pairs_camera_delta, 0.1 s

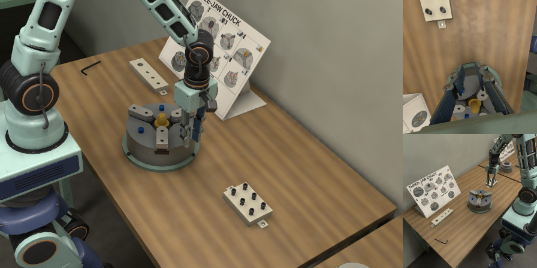R -28 8 1345, -8 75 66, -73 40 -55, 27. Base. Camera 1049, 8 -75 -66

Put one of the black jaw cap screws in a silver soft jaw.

position x=+43 y=+22 z=-18 rotation rx=+1.8 ry=-17.6 rz=-16.2 | base forward=+0 left=+0 turn_left=+0.0
